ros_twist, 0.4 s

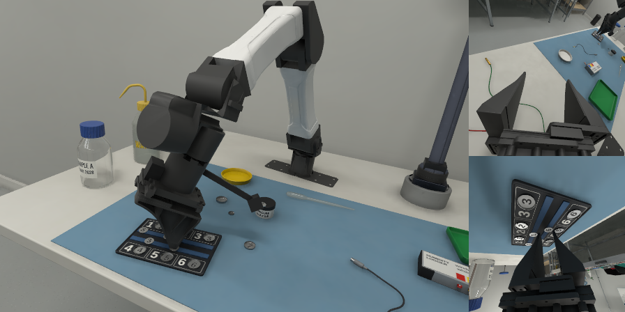R 511 -359 23, 34 -29 -89, 65 76 1, 23. L 312 372 105, 65 -64 -41, -62 -76 19, 75. Camera 801 -92 332, -80 -46 -37, -53 85 8

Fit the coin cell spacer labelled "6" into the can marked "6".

right_twist: {linear: {x: 0.004, y: 0.005, z: 0.000}, angular: {x: 0.02, y: -0.02, z: 0.01}}
right_gripper: {position: 0.023}
left_twist: {linear: {x: 0.000, y: 0.000, z: 0.000}, angular: {x: 0.00, y: 0.00, z: 0.00}}
left_gripper: {position: 0.075}
